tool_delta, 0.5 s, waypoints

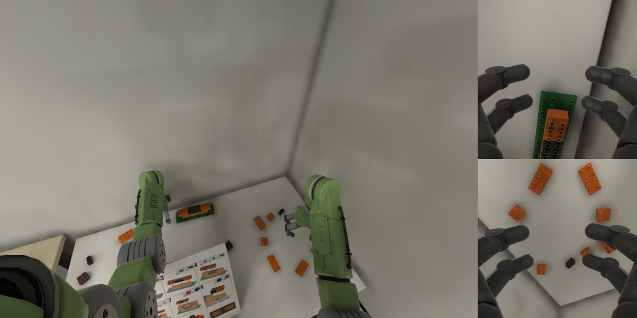R 233 674 318, 0 100 0, -99 0 13, 55, tips 18 -35 135, 18 35 135, -18 35 135, -18 -35 135. L -357 812 462, -8 100 -2, -41 -1 91, 54, tips 19 35 134, 18 -35 135, -18 -35 135, -18 35 135. Base. Camera 1614, 0 69 73, 100 0 0

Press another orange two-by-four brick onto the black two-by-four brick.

R499500500500500500501t500500500i500501500m500501500r500499500 L681502541502492466501i500500499m500500499r500500500 B500500500
